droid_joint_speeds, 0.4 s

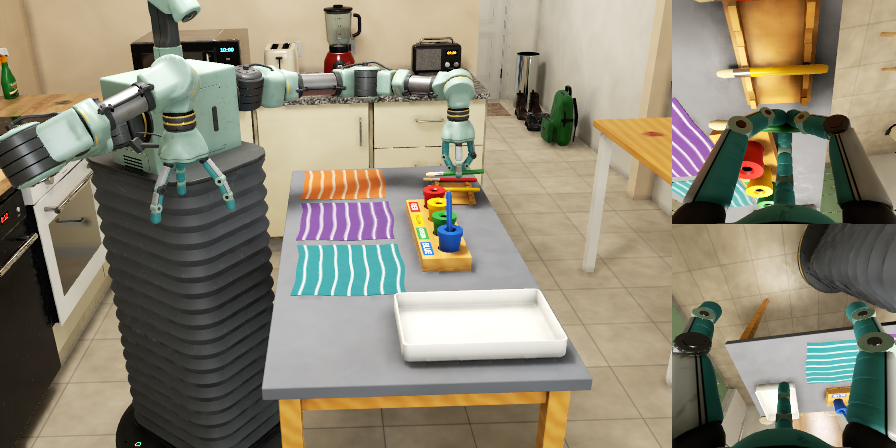R joints 102 56 -73 131 -116 133 120, 342 -248 252, 0 0 -100, 0 100 0, 142, tips 0 -82 147, 71 41 147, -71 41 147. L joints 76 69 -72 68 -131 109 22, 489 586 93, 5 -1 -100, 50 86 2, 7, tips 0 11 144, 6 -1 144, -16 -8 146. Torso joints 386. Base. Camera 1314 -1033 739, -56 72 -41, 80 60 -3

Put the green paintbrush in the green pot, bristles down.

[0.00, 0.00, 0.00, 0.00, 0.00, 0.00, 0.00, 0.00, 0.000, 0.000, 0.000, 0.000, 0.000, 0.000, 0.000, 0.000, 0.000, -0.10, 0.18, 0.28, 0.30, 0.39, -0.38, -0.14, 1.00, 0.000, 0.000, 0.000, 0.001, 0.004, -0.001, 0.000, -0.003, 0.000, 0.000, 0.000, 0.000, 0.000]
